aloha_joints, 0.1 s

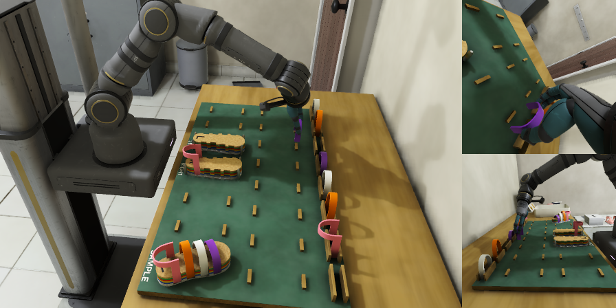R joints -9 30 -17 87 54 65 -125, 548 74 103, 27 0 -96, 1 100 0, 52, tips 13 8 104, 17 72 105, 3 72 105. Torso joints 460. Base. Camera 448 -790 650, -8 79 -61, 99 10 1
[-0.156, 0.524, -0.303, 1.517, 0.938, 1.129, -2.174, 0.64, 0.013, 0.008, 0.104, 0.017, 0.072, 0.105, 0.003, 0.072, 0.105, 0.460, 0.000, 0.000, 0.000]

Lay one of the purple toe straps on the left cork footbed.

[-0.171, 0.267, -0.312, 1.877, 0.904, 1.056, -2.263, 0.61, 0.013, 0.010, 0.104, 0.017, 0.071, 0.105, 0.003, 0.072, 0.105, 0.460, 0.000, 0.000, 0.000]
